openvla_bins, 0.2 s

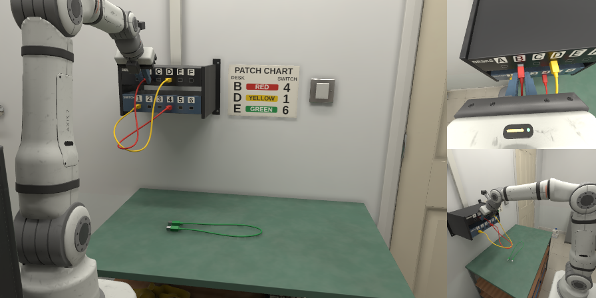R -252 -224 1213, 10 49 87, 99 5 -14, 13. Base. Camera 1380, 1 -97 -25

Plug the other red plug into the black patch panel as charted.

129 127 131 131 127 128 0 128 128 128
